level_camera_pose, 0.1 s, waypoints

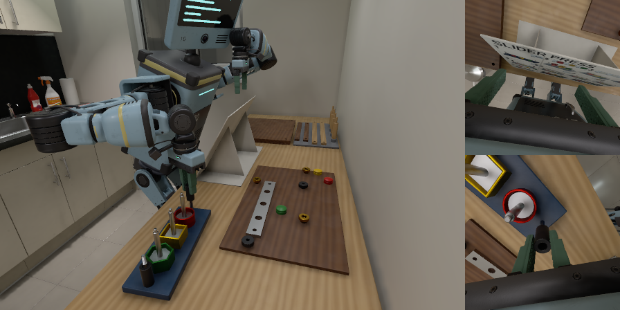R -138 375 639, 0 100 0, -73 0 68, 23. L 34 166 1133, 0 100 0, -29 0 -96, 110. Base. Camera 478, -1 39 92, 100 3 0
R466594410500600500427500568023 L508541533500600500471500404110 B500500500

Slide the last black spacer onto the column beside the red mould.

R466601410500600501427499568018
